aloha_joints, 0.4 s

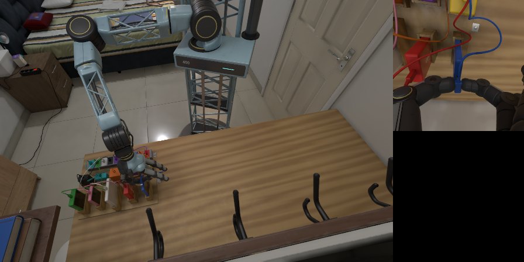R joints 65 87 65 109 83 -50 102, 686 -126 170, 20 18 -96, -54 84 5, 6, tips 0 -16 157, 30 114 165, 0 13 159, -30 116 164. Torso joints 727. Camera 904 253 1016, -54 -21 -81, -31 95 -4
[1.142, 1.525, 1.135, 1.905, 1.457, -0.873, 1.781, 0.04, 0.000, -0.016, 0.157, 0.030, 0.114, 0.165, 0.000, 0.013, 0.159, -0.030, 0.116, 0.164, 0.727]

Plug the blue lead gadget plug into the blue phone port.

[1.143, 1.522, 1.137, 1.907, 1.460, -0.874, 1.781, 0.00, 0.000, 0.002, 0.145, 0.030, 0.101, 0.173, 0.000, -0.016, 0.138, -0.030, 0.101, 0.174, 0.727]
